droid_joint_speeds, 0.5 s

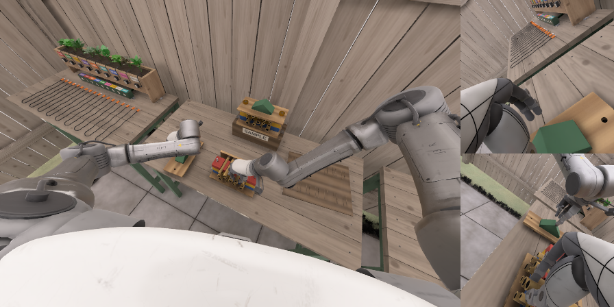R joints 79 33 -125 116 -9 -30 94, 417 41 124, 0 4 -100, 32 95 4, 3, tips 16 37 134, 19 64 136, 7 48 67, -11 47 60. L joints 33 49 -63 104 25 -106 137, 558 372 93, 1 4 -100, -19 -98 -4, 63, tips 12 -11 134, 25 -91 135, 7 -90 136, -11 -43 71. Torso joints 903. Base. Camera 126 15 769, 54 11 -83, 19 -98 0

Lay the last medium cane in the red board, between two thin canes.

[0.00, 0.00, 0.00, -0.01, 0.02, 0.01, 0.01, 1.00, 0.000, 0.000, 0.000, 0.000, 0.000, 0.000, 0.000, 0.000, 0.000, 0.000, 0.000, 0.000, 0.00, 0.00, 0.00, 0.00, 0.00, 0.00, 0.00, 0.39, 0.000, 0.000, 0.000, 0.000, 0.000, 0.000, 0.000, 0.000, 0.000, 0.000, 0.000, 0.000, 0.000, 0.000, 0.000, 0.000]
